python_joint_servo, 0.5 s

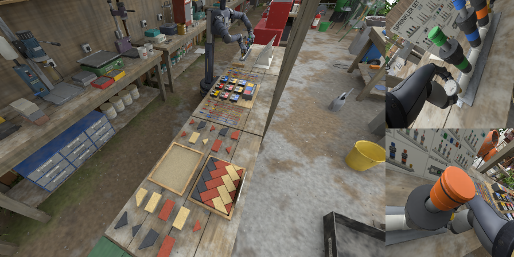R joints 65 47 -96 127 28 -97 114, 440 -189 74, 0 1 -100, 86 -51 -1, 20, tips 15 30 124, 24 64 125, 6 65 125, -10 41 57, -21 40 52. L joints 55 66 -80 125 49 -47 29, 437 190 91, -1 1 -100, -78 63 1, 38, tips 15 -20 124, 24 -73 125, 7 -73 125, -10 -41 57, -21 -41 52. Torso joints 729. Base. Camera 875 -2417 959, -35 60 -72, 89 45 -5
right.servo_j([1.129, 0.813, -1.668, 2.209, 0.486, -1.689, 1.990])
right.gripper.move(0.020)
right.move_thumb(0.015, 0.030, 0.124)
right.move_index(0.024, 0.064, 0.125)
right.move_middle(0.006, 0.065, 0.125)
right.move_ring(-0.010, 0.041, 0.057)
right.move_little(-0.021, 0.040, 0.052)
left.servo_j([0.967, 1.156, -1.391, 2.187, 0.858, -0.822, 0.504])
left.gripper.move(0.038)
left.move_thumb(0.015, -0.020, 0.124)
left.move_index(0.024, -0.073, 0.125)
left.move_middle(0.007, -0.073, 0.125)
left.move_ring(-0.010, -0.041, 0.057)
left.move_little(-0.021, -0.041, 0.052)
torso.move(0.729)
base.move(0.000, 0.000, 0.000)

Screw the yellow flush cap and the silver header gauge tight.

right.servo_j([1.165, 0.860, -1.711, 2.233, 0.464, -1.584, 1.883])
right.gripper.move(0.027)
right.move_thumb(0.016, 0.027, 0.124)
right.move_index(0.024, 0.069, 0.125)
right.move_middle(0.006, 0.069, 0.125)
right.move_ring(-0.010, 0.041, 0.058)
right.move_little(-0.021, 0.040, 0.051)
left.servo_j([0.830, 1.130, -1.247, 2.222, 0.732, -0.936, 0.671])
left.gripper.move(0.045)
left.move_thumb(0.015, -0.015, 0.125)
left.move_index(0.024, -0.077, 0.125)
left.move_middle(0.007, -0.077, 0.126)
left.move_ring(-0.010, -0.041, 0.058)
left.move_little(-0.022, -0.040, 0.052)
